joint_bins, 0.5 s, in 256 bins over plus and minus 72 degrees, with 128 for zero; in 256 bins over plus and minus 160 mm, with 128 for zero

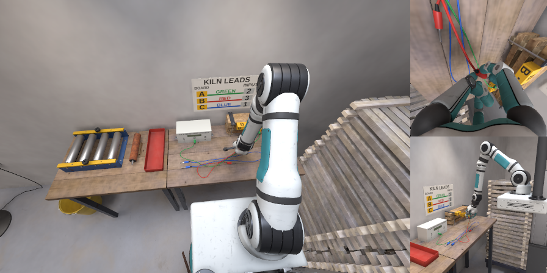R joints 8 45 127 20 -20 21, 540 -98 111, 43 -18 -88, 55 -72 42, 44, tips 0 28 100, 14 -3 146, 18 25 147, -18 25 147, -11 -1 144. Torso joints 857. Base. Camera 16 179 974, 59 -6 -81, -10 -100 0

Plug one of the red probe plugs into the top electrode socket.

142 125 122 45 135 171 70 128 128 128 128 128 128 128 128 128 128 128 128 128 128 128 128 128 128 128
